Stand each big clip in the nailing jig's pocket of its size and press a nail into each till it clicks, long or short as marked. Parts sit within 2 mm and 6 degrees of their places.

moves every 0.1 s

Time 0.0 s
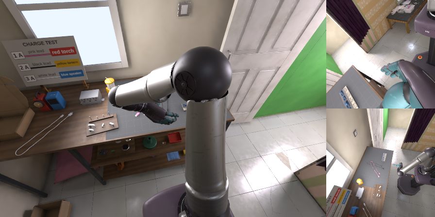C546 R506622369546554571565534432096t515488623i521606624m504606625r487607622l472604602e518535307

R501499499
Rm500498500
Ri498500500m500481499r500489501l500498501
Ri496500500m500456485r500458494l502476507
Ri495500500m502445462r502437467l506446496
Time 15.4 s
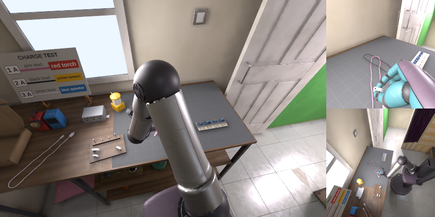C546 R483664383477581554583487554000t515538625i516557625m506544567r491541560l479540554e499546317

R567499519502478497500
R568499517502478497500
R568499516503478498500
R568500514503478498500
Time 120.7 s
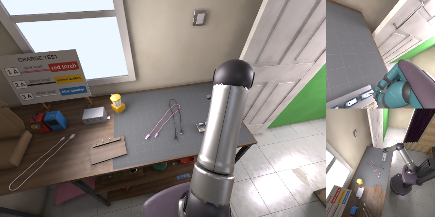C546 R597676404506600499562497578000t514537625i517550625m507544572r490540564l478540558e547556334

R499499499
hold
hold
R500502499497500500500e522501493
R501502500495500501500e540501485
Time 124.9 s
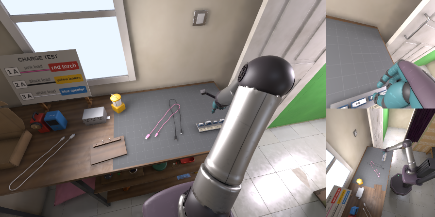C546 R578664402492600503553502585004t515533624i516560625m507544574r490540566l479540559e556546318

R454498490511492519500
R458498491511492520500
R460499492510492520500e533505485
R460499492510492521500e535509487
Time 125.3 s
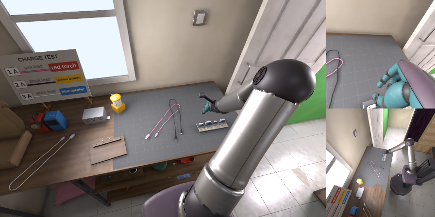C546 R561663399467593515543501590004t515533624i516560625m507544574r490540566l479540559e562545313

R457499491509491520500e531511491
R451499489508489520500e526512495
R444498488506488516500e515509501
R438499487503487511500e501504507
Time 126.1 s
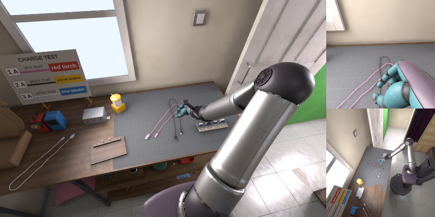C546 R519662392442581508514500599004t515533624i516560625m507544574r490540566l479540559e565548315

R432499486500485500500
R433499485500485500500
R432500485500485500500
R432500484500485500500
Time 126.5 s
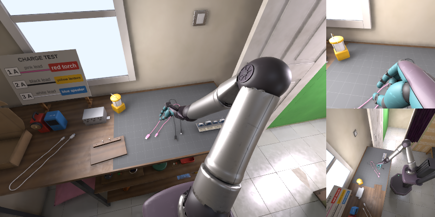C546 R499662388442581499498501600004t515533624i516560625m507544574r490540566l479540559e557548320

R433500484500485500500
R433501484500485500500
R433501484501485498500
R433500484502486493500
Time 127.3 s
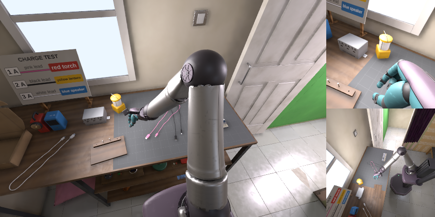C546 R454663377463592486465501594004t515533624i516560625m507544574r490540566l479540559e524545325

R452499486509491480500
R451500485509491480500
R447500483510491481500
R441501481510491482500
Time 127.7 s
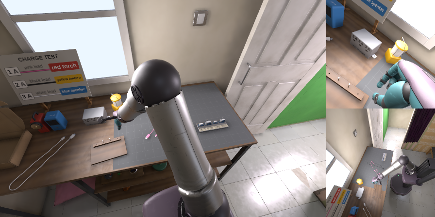C546 R440664373484598491457501590004t515533624i516560625m507544574r490540566l479540559e498544312

R438504480509491485500
R439509480507491489500
R449517483505492493500
R463525487
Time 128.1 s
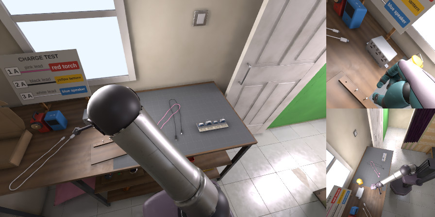C546 R420667368499600499448500585004t515533624i516560625m507544574r490540566l479540559e478551301

R477529492501497499500
R489528496
R497521499
R501512499
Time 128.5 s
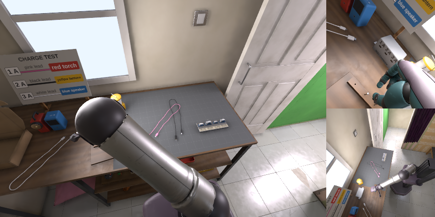C546 R414677366500600500445500584004t515533624i516560625m507544574r490540566l479540559e470558300

hold
hold
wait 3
R502499500
R503499500
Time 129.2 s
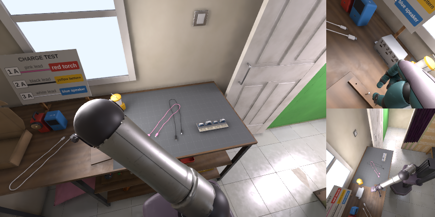C546 R414678366500600500445500584004t515533624i516560625m507544574r490540566l479540559e469559300

hold
hold
hold
R500504498
R499510497
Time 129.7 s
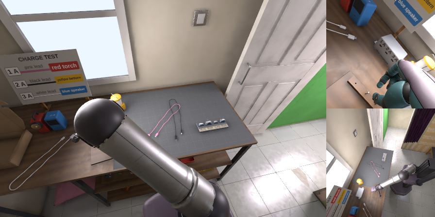C546 R414678366500600500445500584004t515533624i516560625m507544574r490540566l479540559e469559300

R499515497
R499517497
R499516498
R500515498
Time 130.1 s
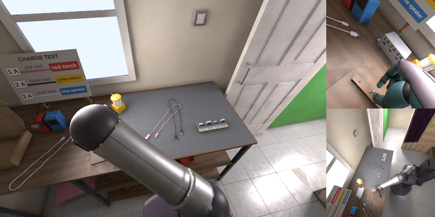C546 R413684365500600500445500584004t515533624i516560625m507544574r490540566l479540559e465563299

R500512499
R501509499
R501506499
R501503500
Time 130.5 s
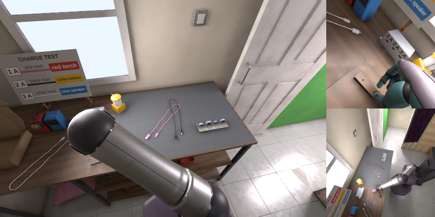C546 R413687365500600500445500584004t515533624i516560625m507544574r490540566l479540559e463566299

hold
hold
hold
Rt500504500i501496500
hold
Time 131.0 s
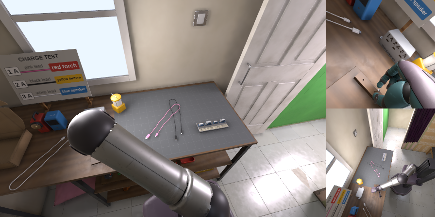C546 R413688365500600500445500584003t515534624i516560625m507544574r490540566l479540559e463567299

Rt500504500i501496500
Rt500504500i500496500
Rt500504500i500496500
Rt500504500i500496500
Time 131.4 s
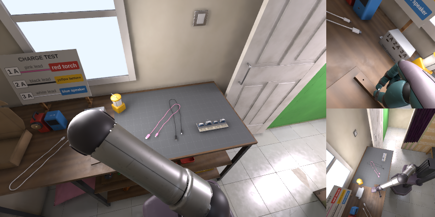C546 R413688365500600500445500584000t515539624i516555626m507544574r490540566l479540559e463567299

Rt500502500i500498500
Rt500502499i500498499m499500499r500500499
Rr500501498l500500499
Rm500500498
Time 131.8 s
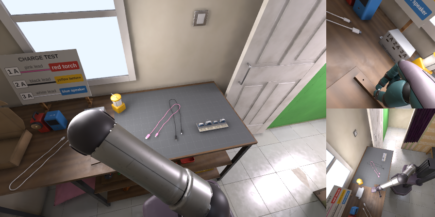C546 R413688365500600500445500584000t515539624i516554626m506544573r490540565l479540559e463567299

Rl500500499
hold
R501498499
R501495499
R502491499
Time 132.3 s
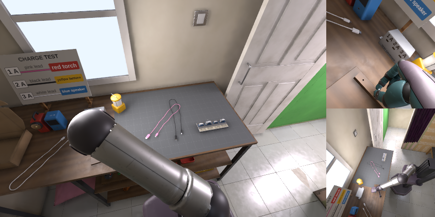C546 R413687365500600500445500584000t515539624i516554625m506544572r490541564l479540558e463566299

R502488499
R502481500
R501472500500501500500
R506461501499503501500
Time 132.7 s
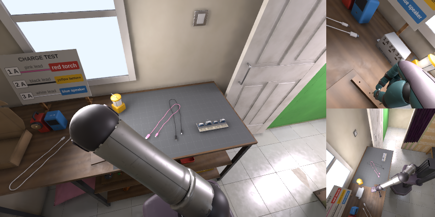C546 R413681365500600500446500584000t515539624i516554625m506544572r490541564l479540558e466562299

R514453503498505503500
R528453507497507507500
R544462512495508511500
R554475514493509514500
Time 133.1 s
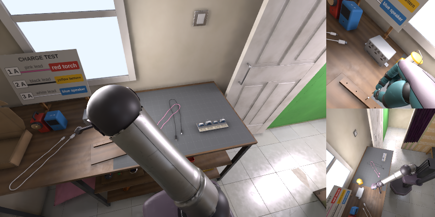C546 R421667367493600497452499588000t515539624i516554625m506544572r490541564l479540558e478550301

R558486515491509517500
R555493514491508519500
R551496513491508520500
R549496512492508520500e570499541
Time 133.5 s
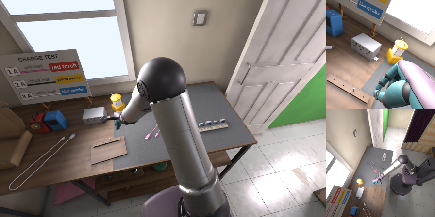C546 R440664372469594488462499593000t515539624i516554625m506544572r490541564l479540558e501544314

R549497512492508520500
R553497513493509520500
R558498514495511519500
R564498515497513515500
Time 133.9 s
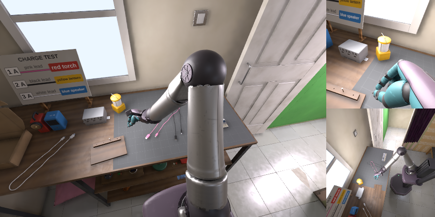C546 R457662377447584487474498596000t515539624i516554625m506544572r490541564l479540558e524546325

R566498515498514509500
R567498515499514504500e532496493
R567498516500515501500e524494490
R567498516501515500500e521494489
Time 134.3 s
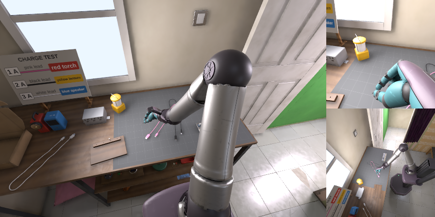C546 R480662383441581496491498600000t515539624i516554625m506544572r490541564l479540558e537545324

R566498516501515500500
R567499515500515500500
R566500515500515500500
R567500514501515500500
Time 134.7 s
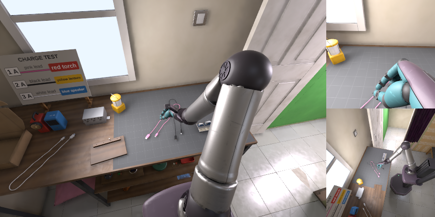C546 R500662388441581506506498600000t515539624i516554625m506544572r490541564l479540558e545544320

R566500514501515499500
R567500513501515499500
R567501513501515499500
R565501512500514497500
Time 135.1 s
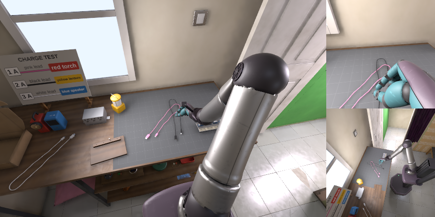C546 R522662393444581517524496597000t515539624i516554625m506544572r490541564l479540558e552544318

R563501512498514492500
R558500511496513486500
R552500509495511482500
R546499507494510480500
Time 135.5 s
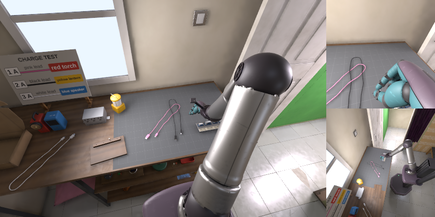C546 R546663397460589521539495592000t515539624i516554625m506544572r490541564l479540558e552543317

R543500506492509480500
R542500505491509480500
R544501505491508480500
R548501505491508480500
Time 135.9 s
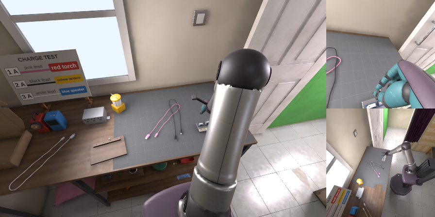C546 R562664399484598514547495588000t515539624i516554625m506544572r490541564l479540558e542542319

R554503506491509481500
R556509505492509484500
R554518505494509488500
R544527503496507492500
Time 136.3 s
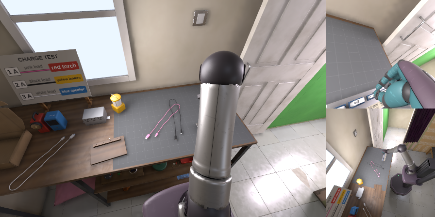C546 R581668400502600506555494583000t515539624i516554625m506544572r490541564l479540558e535547327

R530533502498505496500
R516534501
R506531500
R502522499
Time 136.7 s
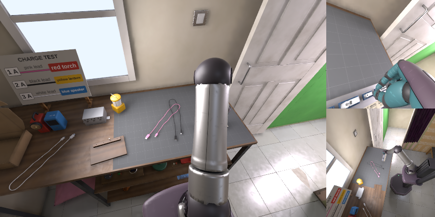C546 R587678401504600505558494582000t515539624i516554625m506544572r490541564l479540558e535557337

hold
R500504499
hold
R500500499
hold
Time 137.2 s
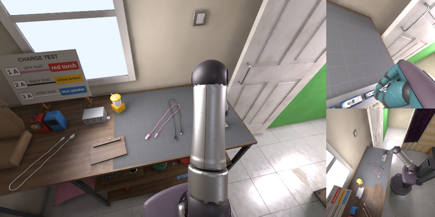C546 R587681401504600505558494582000t515539624i516554625m506544572r490541564l479540558e534559339

hold
hold
R499499498
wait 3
R499501500501500500500
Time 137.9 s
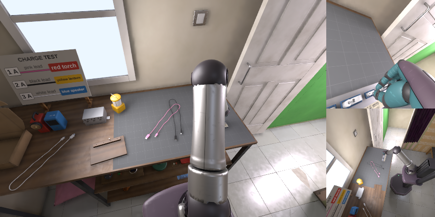C546 R587681401504600505558494581000t515539624i516554625m506544572r490541564l479540558e534559339

R499502500501500501500
hold
R500501499
R500501499
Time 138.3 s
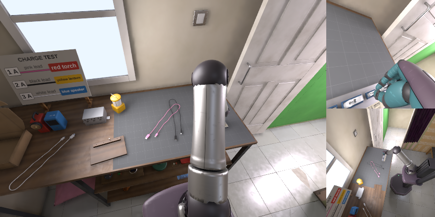C546 R586682401503600506558493581000t515539624i516554625m506544572r490541564l479540558e534560339

Re497502502
hold
hold
hold
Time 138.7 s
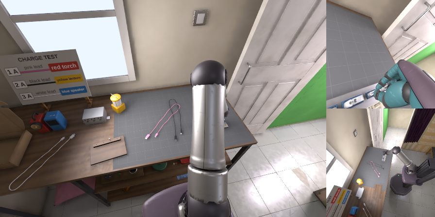C546 R586682401504600506558493581000t515539624i516554625m506544572r490541564l479540558e533560340

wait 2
R500500499
R500501499
R500502499
R500502500
R500503500
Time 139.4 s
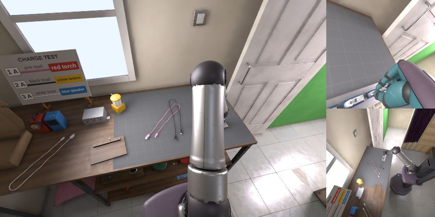C546 R586683401503600505558494581000t515539624i516554625m506544572r490541564l479540558e533561340

R500505499
R500506499
R500506499
R500504499
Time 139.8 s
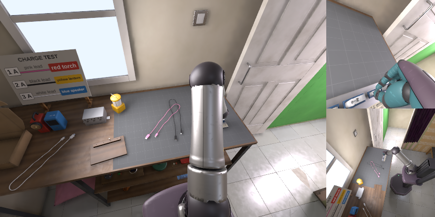C546 R586685401503600505558494581000t515539624i516554625m506544572r490541564l479540558e533562341

hold
hold
hold
Rt500501500i500499500
Rt500499500i500499500
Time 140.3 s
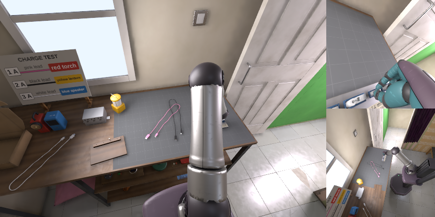C546 R586685401503600505558494581000t515539624i516554626m506544572r490541564l479540558e533563342

Rt500498500i500502500
Rt500496500i499504500
Rt500496500i499505500
Rm500500501r500500501l500500501
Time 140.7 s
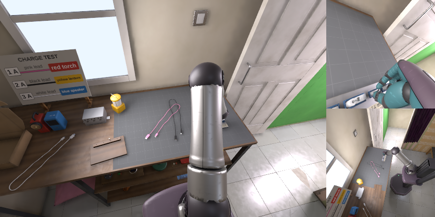C546 R586685401503600505558494581000t515536624i516558626m507544572r490541564l479540558e533563342

Rt500498500i500503500m500500502
hold
Rt500499500i500501500r500500501
hold
R500497499
R500494499
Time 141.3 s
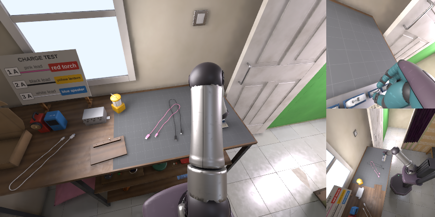C546 R586685401504600506558493581003t515534624i516560626m507544574r490541566l478540559e533563342

R500487499
R500481499
R500473499500499500500
R499466499501498501500
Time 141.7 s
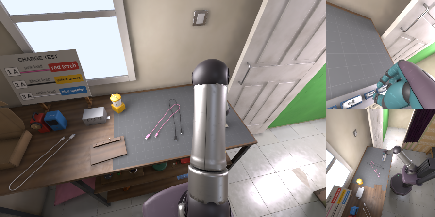C546 R586678401503600506557493582003t515534624i516560626m507544574r490541566l478540559e534558338

R490461498502496502500
R475460496505494504500
R459466493508492507500
R448477492513490510500e498478473
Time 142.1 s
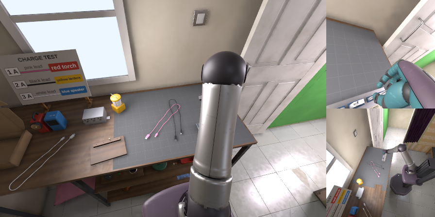C546 R579667400499599511553491584003t515534624i516560626m507544574r490541566l478540559e536548327

R447487491516489513500e502487482
R450494491517489516500e508494491
R455497492518489517500e515499497
R458498492517489518500e519505503
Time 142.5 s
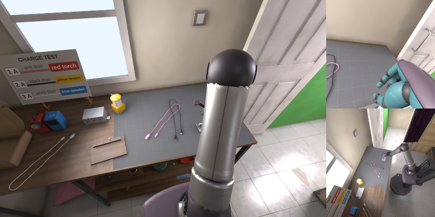C546 R561663399481594528544482588003t515534624i516560626m507544574r490541566l478540559e538544322

R457499492517488518500
R454499491516486518500
R447499489513485516500
R441498488509484511500
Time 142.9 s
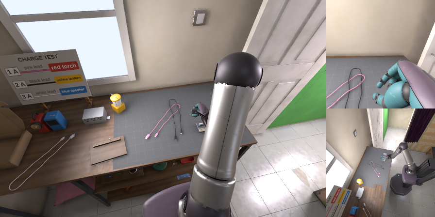C546 R542663396456580540533473590003t515534624i516560626m507544574r490541566l478540559e544547325

R435497487504484507500
R432498487501483503500
R431498487500483501500
R432498486500483500500
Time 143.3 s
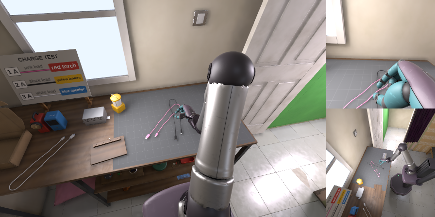C546 R518662392446578532516472595003t515534624i516560626m507544574r490541566l478540559e540547326

R432498485500484500500
R432499485499484500500
R432500485499484500500
R432501485499483500500
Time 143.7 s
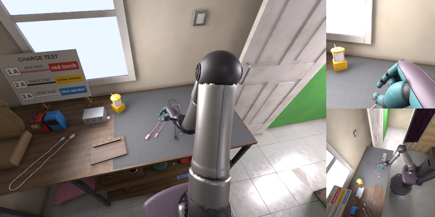C546 R495662387441578521497473596003t515534624i516560626m507544574r490541566l478540559e533547326

R432500484499484499500
R432500484499485497500e471500498
R434500484498487492500e465496491
R438500485497489486500
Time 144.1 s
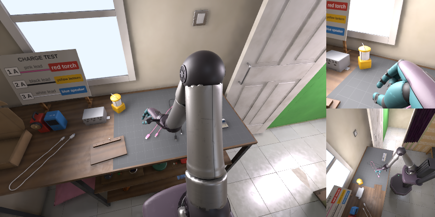C546 R471662382443582509479475595003t515534624i516560626m507544574r490541566l478540559e524546326

R444500487497492480500
R450499488498494477500
R453499488499494476500
R453500487499494476500
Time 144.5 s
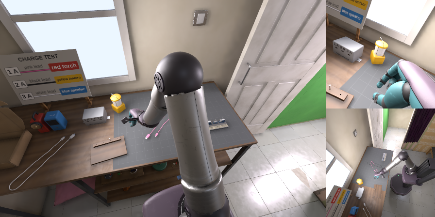C546 R455663378466594502466485593003t515534624i516560626m507544574r490541566l478540559e509543317

R451501486499494476500
R445501485500493476500
R441504484501492479500
R440508483501491483500
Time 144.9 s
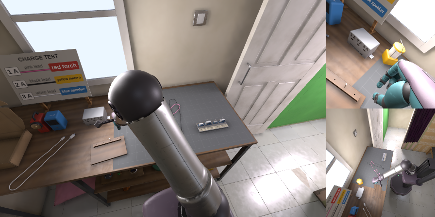C546 R439664374489599500457496590003t515534624i516560626m507544574r490541566l478540559e489545304

R448516484501492488500
R460524488
R476529492501497497500
R488529496
